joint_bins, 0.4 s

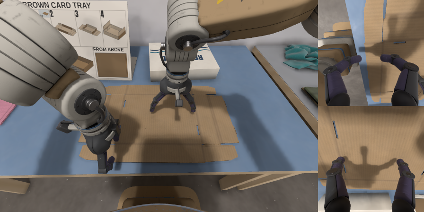R joints 121 -6 -118 83 -62 30 91, 406 -48 837, 0 0 -100, 1 100 0, 126, tips 0 -74 146, 0 74 147. L joints 122 12 -99 135 -68 17 33, 251 124 852, 1 0 -100, 100 -2 1, 41, tips 0 29 130, 0 -29 131. Torso joints 372. Base. Head 0 52. Camera 111 1 1233, 61 0 -79, 0 -100 0

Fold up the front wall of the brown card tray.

126 127 123 129 135 126 131 255 128 128 128 128 128 128 127 128 128 128 128 127 128 84 128 128 128 128 128 128 129 128 128 128 128 128
